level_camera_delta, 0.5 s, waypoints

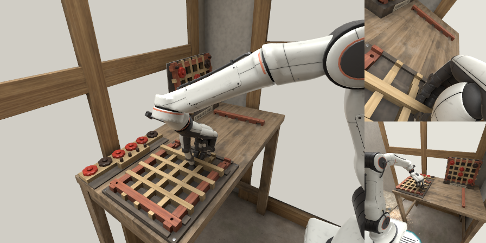R 24 478 653, 0 100 -1, 66 0 75, 14, tips 21 47 177, 34 81 178, 9 83 178, -15 61 80, -31 60 73. Base. Camera 524, -2 44 90, 100 6 0

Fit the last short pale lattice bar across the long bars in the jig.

R499501500500500500514t501494500i500510500m500508500r500496504l500497503 B500500500
